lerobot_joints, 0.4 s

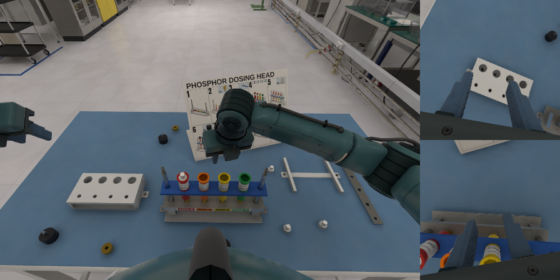R joints 64 22 -71 104 54 -95 -122, 466 -33 193, 27 7 -96, 26 -97 0, 34. L joints 108 90 -103 125 71 -73 -133, 433 400 304, 51 8 -86, 17 -99 1, 45. Torso joints 480. Base. Head 0 45. Camera 111 0 611, 71 0 -70, 0 -100 0
{"right_j1.pos": 64.2, "right_j2.pos": 21.9, "right_j3.pos": -71.3, "right_j4.pos": 103.6, "right_j5.pos": 54.3, "right_j6.pos": -95.1, "right_j7.pos": -121.8, "right_grip.pos": 31, "left_j1.pos": 108.4, "left_j2.pos": 89.7, "left_j3.pos": -102.7, "left_j4.pos": 124.7, "left_j5.pos": 71.4, "left_j6.pos": -72.7, "left_j7.pos": -132.8, "left_grip.pos": 40, "t1.pos": 479.7, "forward.pos": 0.0, "left.pos": 0.0, "turn_left.pos": 0.0, "pan.pos": 0.1, "tilt.pos": 44.6}

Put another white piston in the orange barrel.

{"right_j1.pos": 57.4, "right_j2.pos": 32.1, "right_j3.pos": -72.0, "right_j4.pos": 101.8, "right_j5.pos": 43.1, "right_j6.pos": -85.1, "right_j7.pos": -115.0, "right_grip.pos": 31, "left_j1.pos": 108.4, "left_j2.pos": 89.7, "left_j3.pos": -102.7, "left_j4.pos": 124.7, "left_j5.pos": 71.4, "left_j6.pos": -72.7, "left_j7.pos": -132.7, "left_grip.pos": 40, "t1.pos": 479.7, "forward.pos": -0.1, "left.pos": 0.2, "turn_left.pos": 0.0, "pan.pos": 0.1, "tilt.pos": 44.6}
